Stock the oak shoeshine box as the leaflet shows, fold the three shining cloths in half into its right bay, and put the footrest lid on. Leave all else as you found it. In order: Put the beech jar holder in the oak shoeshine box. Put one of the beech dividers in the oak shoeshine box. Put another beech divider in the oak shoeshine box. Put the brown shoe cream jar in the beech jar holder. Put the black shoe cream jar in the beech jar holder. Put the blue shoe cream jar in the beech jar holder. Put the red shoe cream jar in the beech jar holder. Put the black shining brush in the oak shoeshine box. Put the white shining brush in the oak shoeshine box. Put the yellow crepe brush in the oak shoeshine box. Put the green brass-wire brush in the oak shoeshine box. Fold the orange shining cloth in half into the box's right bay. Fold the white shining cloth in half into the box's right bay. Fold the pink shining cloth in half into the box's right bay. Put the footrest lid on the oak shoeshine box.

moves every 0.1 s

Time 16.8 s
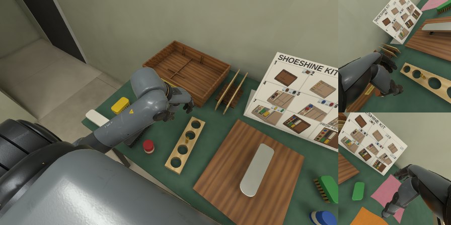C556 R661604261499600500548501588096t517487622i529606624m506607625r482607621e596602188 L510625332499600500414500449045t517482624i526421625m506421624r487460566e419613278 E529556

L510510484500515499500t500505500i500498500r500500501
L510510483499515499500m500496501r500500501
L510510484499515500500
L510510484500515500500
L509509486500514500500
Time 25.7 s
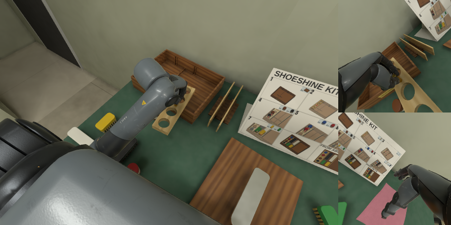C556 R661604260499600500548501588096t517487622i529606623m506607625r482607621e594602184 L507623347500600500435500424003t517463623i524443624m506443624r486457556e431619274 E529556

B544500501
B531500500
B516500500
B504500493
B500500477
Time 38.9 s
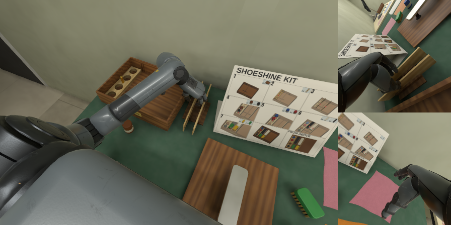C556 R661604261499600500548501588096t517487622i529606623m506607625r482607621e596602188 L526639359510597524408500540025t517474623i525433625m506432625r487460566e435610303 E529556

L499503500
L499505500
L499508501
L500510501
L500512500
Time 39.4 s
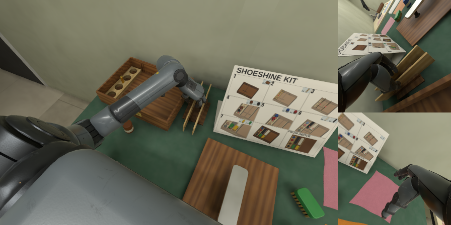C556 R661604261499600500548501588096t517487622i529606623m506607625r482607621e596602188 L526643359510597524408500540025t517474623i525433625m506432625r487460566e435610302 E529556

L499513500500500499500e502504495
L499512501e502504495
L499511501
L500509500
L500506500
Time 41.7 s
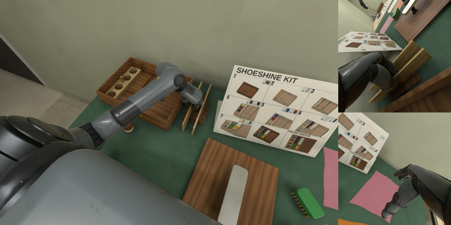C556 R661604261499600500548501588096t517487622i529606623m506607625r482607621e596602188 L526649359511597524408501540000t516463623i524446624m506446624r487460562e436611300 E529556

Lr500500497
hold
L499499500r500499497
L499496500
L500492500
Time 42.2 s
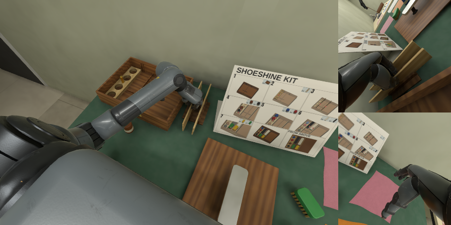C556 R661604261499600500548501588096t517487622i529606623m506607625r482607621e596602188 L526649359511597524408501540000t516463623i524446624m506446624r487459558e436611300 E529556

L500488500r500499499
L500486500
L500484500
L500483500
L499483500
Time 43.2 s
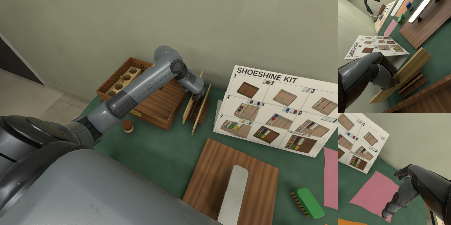C556 R661604261499600500548501588096t517487622i529606623m506607625r482607621e596602188 L525633360511597524408500540000t516463623i524446624m506446624r487458557e435608304 E529556

L497485501
L497487500
L498491500
L498495500
hold
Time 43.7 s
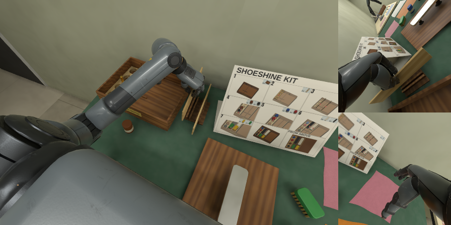C556 R661604261499600500548501588096t517487622i529606623m506607625r482607621e596602188 L523627360511597524408500540000t516463623i524446624m506446624r487458557e434607306 E529556

L500499500
hold
hold
L494499503
L487498506500501500500e496500498
L479498509
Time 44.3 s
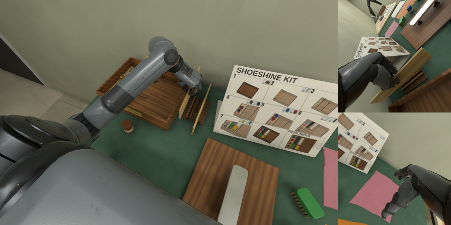C556 R661604261499600500548501588096t517487622i529606623m506607625r482607621e596602188 L520626362511597523408501540000t516463623i524446624m506446624r487458557e433607305 E529556

L474497511500502500500
L469497513500502501500
L466497515501502501500
L464498516501502501500
L465498515500502501500
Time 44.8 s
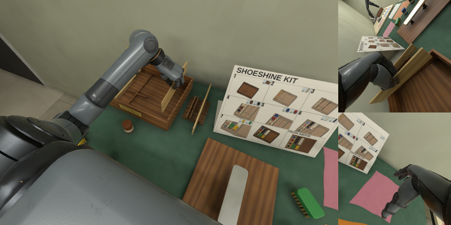C556 R661604261499600500548501588096t517487622i529606623m506607625r482607621e596602188 L502625369511596524410499543000t516463623i524446624m506446624r487458557e425604305 E529556

L465498515500502501500
L464498516501503501500
L465499516
L465499515500502500500
L465500515
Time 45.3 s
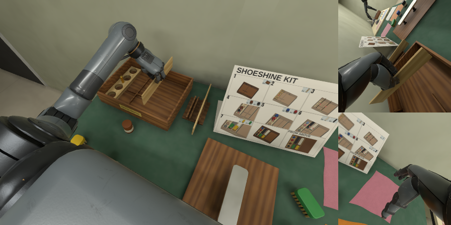C556 R661604261499600500548501588096t517487622i529606623m506607625r482607621e596602188 L483625378512596524412499547000t516463623i524446624m506446624r487458557e419599306 E529556

L465500515
L465501516
L465502516500500501500
L464502516
L465502515
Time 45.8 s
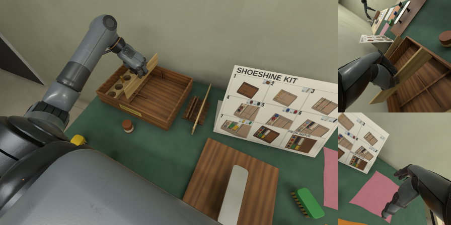C556 R661604261499600500548501588096t517487622i529606623m506607625r482607621e596602188 L464626386511596524412499547000t516463623i524446624m506446624r487458557e414595307 E529556

L465503515
L466504515
L468504515t506472487m500514492r500499499
L472504513
L478503510
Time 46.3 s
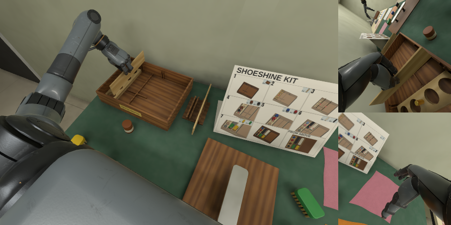C556 R661604261499600500548501588096t517487622i529606623m506607625r482607621e596602188 L448628394511597524412499547000t517463623i524446624m506447624r486457556e413590311 E529556

L484502507
L492501503
hold
L500499500
hold
hold
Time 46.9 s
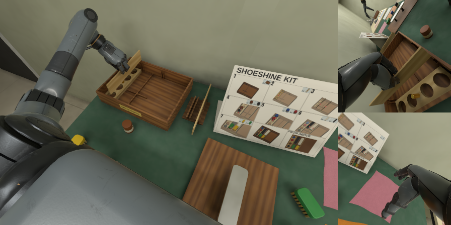C556 R661604261499600500548501588096t517487622i529606623m506607625r482607621e596602188 L444629396511597524412498547000t517463623i524446624m506447624r486457556e413588312 E529556

L499501500
L499501500500501500500
L499502500500501499500
L499502500500501499500
L498503500500502499500
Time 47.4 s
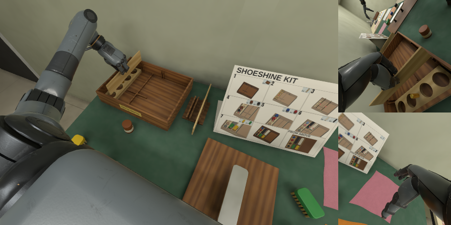C556 R661604261499600500548501588096t517487622i529606623m506607625r482607621e596602188 L444630396512596524413499549000t517463623i524446624m506447624r486457556e413588312 E529556

L498503500
L498503501501501500500
L499502501501501500500
hold
hold
L500501499
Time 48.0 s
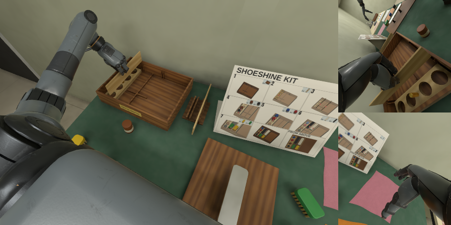C556 R661604261499600500548501588096t517487622i529606623m506607625r482607621e596602188 L443631396513596524414499550000t517463623i524446624m506447624r486457556e414588313 E529556

L500503499
L499504500t504472487
L499505500
L500506500
L500507500
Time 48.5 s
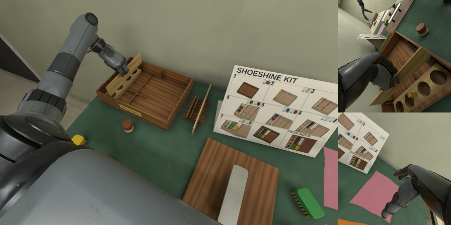C556 R661604261499600500548501588096t517487622i529606623m506607625r482607621e596602188 L443634396513596524414499550000t517463623i524446624m506447624r486457556e414589313 E529556

L500507500
L500507500499500500500
L500507500
L500507500
L500507500
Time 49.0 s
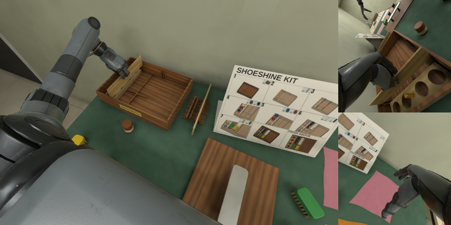C556 R661604261499600500548501588096t517487622i529606623m506607625r482607621e596602188 L443638396513596523414500550000t517463623i524446624m506447624r486457556e415589313 E529556

L500507500
L500506500
L500505500500501500500
L500504500
L500503499
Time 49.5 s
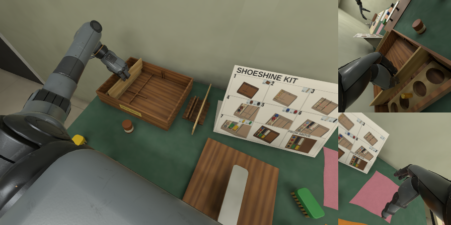C556 R661604261499600500548501588096t517487622i529606623m506607625r482607621e596602188 L443641396513596523414500551000t517463623i524446624m506447624r486457556e416590313 E529556

L500502499
hold
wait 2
L501500500
L501502500
L500504500
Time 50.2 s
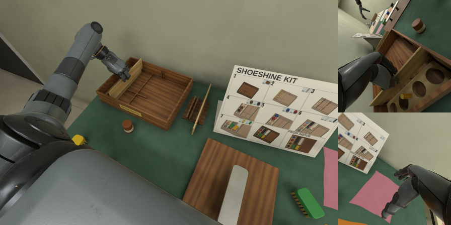C556 R661604261499600500548501588096t517487622i529606623m506607625r482607621e596602188 L443642396513596523414500551000t517463623i524446624m506447624r486457556e416590313 E529556

L500505500
L500506500500500499500
L500507500
L500508500
L500507500
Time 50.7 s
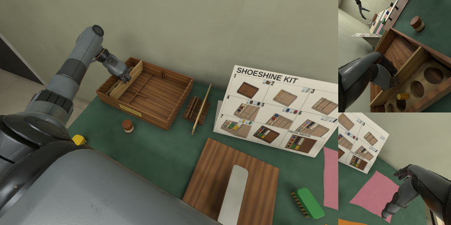C556 R661604261499600500548501588096t517487622i529606623m506607625r482607621e596602188 L443646396514596523414500551000t517463623i524446624m506447624r486457556e418591314 E529556

L500507500
L500507500
L500506500
L500506500
L500505500
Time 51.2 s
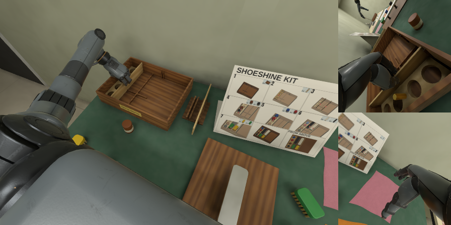C556 R661604261499600500548501588096t517487622i529606623m506607625r482607621e596602188 L443649396514596523414500551000t517463623i524446624m506447624r486457556e419591314 E529556

L500503500
L500501500501499500500
hold
L500501500500500500500
hold
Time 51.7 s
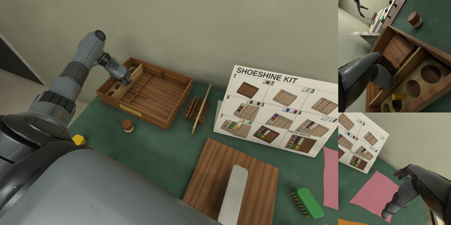C556 R661604261499600500548501588096t517487622i529606623m506607625r482607621e596602188 L443650396514596523414500550000t517463623i524446624m506447624r486457556e419591314 E529556

hold
Lt503479491i499513494m500510494
Lt501493498i500505499m500504499
Lt500501500i500499500m500499500
Lt500501500i500499500
Lt500501500i500498500m500498500
Lt500502500i500498500m500498500
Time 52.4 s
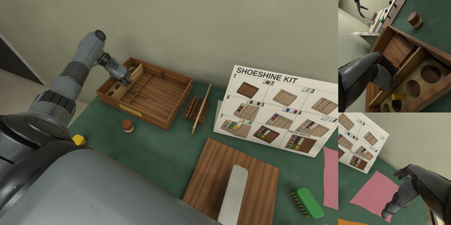C556 R661604261499600500548501588096t517487622i529606623m506607625r482607621e596602188 L443650396514596523414500551004t517465623i524444625m506445624r486457556e419591314 E529556

Lt500505500i501493500m500493500r500501502
Lt500509500i501490500m500489500r500501505
Lt500506500m500491500r500501505
Lr500501505
Lr500501505
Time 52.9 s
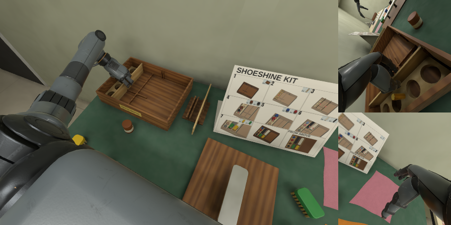C556 R661604261499600500548501588096t517487622i529606623m506607625r482607621e596602188 L443650396514596523414500551022t517473623i525434625m506434624r487458562e419591314 E529556

Lr500501505
hold
hold
L501492499
L501483499
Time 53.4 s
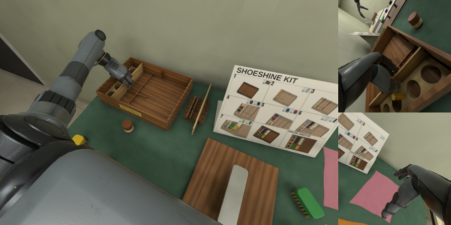C556 R661604261499600500548501588096t517487622i529606623m506607625r482607621e596602188 L444649396514596523414500551023t517473623i525433625m506434624r487459566e418591314 E529556

L501475499
L503472499
L507476497500499500500
L512483495500498500500
L519489492499498500500
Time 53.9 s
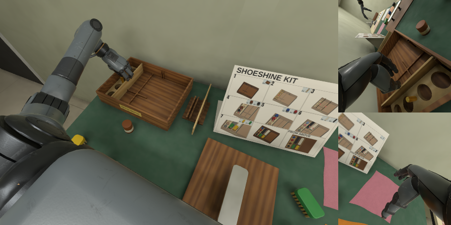C556 R661604261499600500548501588096t517487622i529606623m506607625r482607621e596602188 L447637395513596524413500549023t517473623i525433625m506434624r487459566e415591311 E529556

L526490489499497500500
L532492486500497500500
L537492485500497499500
L541494483499497499500
L543495482500497500500
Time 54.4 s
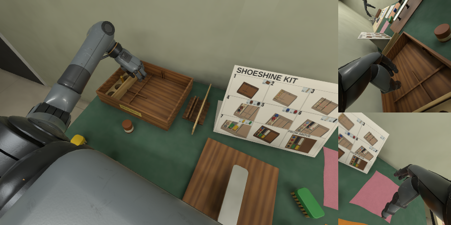C556 R661604261499600500548501588096t517487622i529606623m506607625r482607621e596602188 L464632387512596524410500544023t517473623i525433625m506434624r487459566e416597306 E529556

L544496481500498500500
L545496481500498500500
L543498481499497500500
L540499482499497499500e513512496
L537500484e514511497
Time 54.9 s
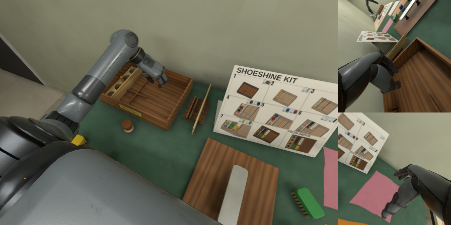C556 R661604261499600500548501588096t517487622i529606623m506607625r482607621e596602188 L487631377510597524408500540023t517473623i525433625m506434624r487459566e420602303 E529556

L536501485
L536502485
L535503485
L535504484
L535504485
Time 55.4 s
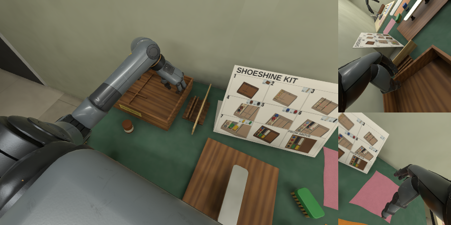C556 R661604261499600500548501588096t517487622i529606623m506607625r482607621e596602188 L507632369510597524408500539023t517473623i525433625m506434624r487459566e427606303 E529556

L535506485
L535507485
L535508484
L535509485e520507498
L532510486e519507497
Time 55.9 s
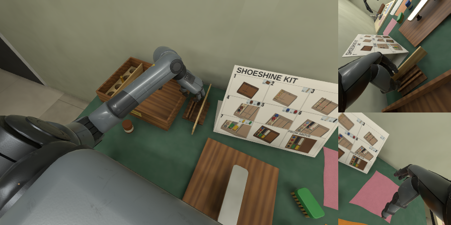C556 R661604261499600500548501588096t517487622i529606623m506607625r482607621e596602188 L526636360510597524408500540023t517473623i525433625m506434624r487459566e437609303 E529556

L528508487
L522507490
L515506493
L508503496
hold
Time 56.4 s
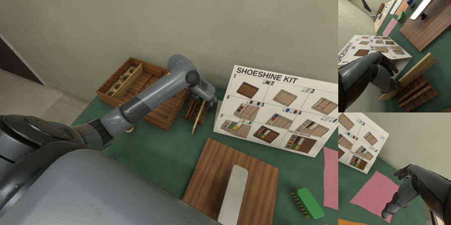C556 R661604261499600500548501588096t517487622i529606623m506607625r482607621e596602188 L536639356510597524408500540023t517473623i525433625m506434624r487459566e443611303 E529556

hold
hold
L500502500
L500505500
L500508500
L500510500
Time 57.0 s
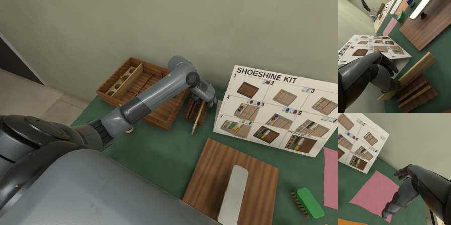C556 R661604261499600500548501588096t517487622i529606623m506607625r482607621e596602188 L536641356511597524408500540023t517473623i525433625m506434624r487459566e443611303 E529556

L500512500
L500513500500499500500
L500512500
L500510500
L500508500
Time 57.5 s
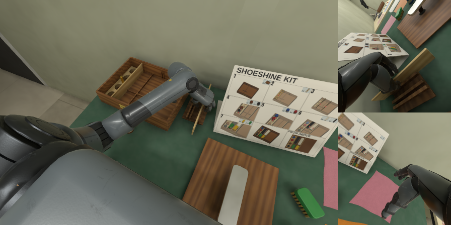C556 R661604261499600500548501588096t517487622i529606623m506607625r482607621e596602188 L537648356510597524408500539023t517473623i525433625m506434624r487459566e443612301 E529556

L500506500
hold
L499501500
hold
hold
Lt500498500i500504499m500502500
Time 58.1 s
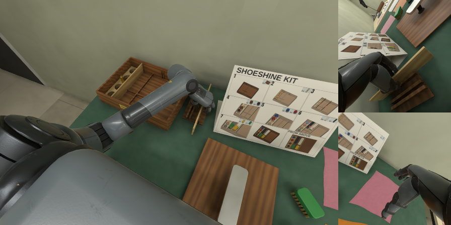C556 R661604261499600500548501588096t517487622i529606623m506607625r482607621e596602188 L536649356510597524408500539023t517473623i525433625m506434624r487459566e442612301 E529556

Lt500496500i499506499m500504500
Li500505500m500504500
Lt500497500i500503500m500505500
Lt500497500i500504500m500505500
Lt500497500i500504500m500505500
